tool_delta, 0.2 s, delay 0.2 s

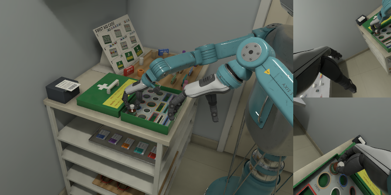R -36 611 847, -2 100 -1, -99 -1 15, 14, tips 14 34 125, 22 63 126, 4 64 125. L 146 388 502, 0 100 0, 99 0 -12, 96, tips 15 12 123, 21 -106 124, 4 -106 125. Base. Camera 680, 2 55 83, 100 -4 0

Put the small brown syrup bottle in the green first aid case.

R500500499500500500506t500497500i500504500m500504500 L500500500 B500500500
